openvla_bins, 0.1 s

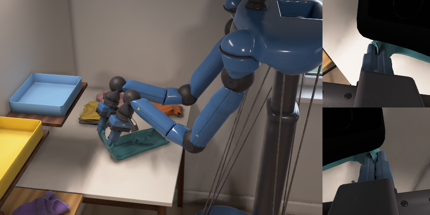R -270 99 2044, -36 89 27, -79 -14 -60, 7. L -216 150 1961, -42 84 34, 79 14 60, 5. Base. Camera 1232, 0 -86 -51

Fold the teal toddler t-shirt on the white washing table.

136 121 129 128 128 128 20 136 121 129 128 128 128 18 128 128 128
